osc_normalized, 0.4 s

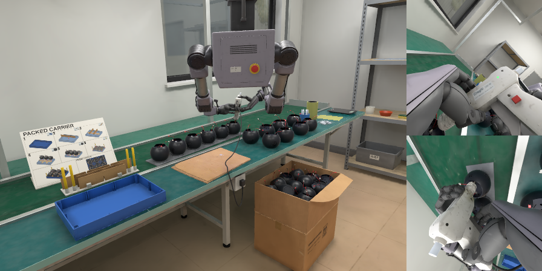R 530 -15 251, -6 98 20, -1 20 -98, 58, tips 16 13 124, 24 86 126, 5 86 125, -14 82 122, -36 83 109. L 593 -14 195, -25 -96 -11, -96 26 -8, 39, tips 15 -17 125, 23 -71 125, 5 -71 126, -13 -67 122, -32 -65 109. Base. Camera -1393 106 605, 95 7 -29, 6 -100 -4

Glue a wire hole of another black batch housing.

[-0.006, -0.005, 0.030, 0.000, 0.000, 0.000, 0.29, 0.002, 0.048, -0.015, -0.002, -0.063, -0.013, 0.000, -0.057, -0.009, 0.004, -0.036, 0.000, 0.008, -0.039, -0.002, 0.000, 0.000, 0.000, 0.000, 0.000, 0.000, 0.51, 0.000, 0.000, 0.000, 0.000, 0.000, 0.000, 0.000, 0.000, 0.000, 0.000, 0.000, 0.000, -0.001, 0.006, -0.001, 0.000, 0.000, 0.000]
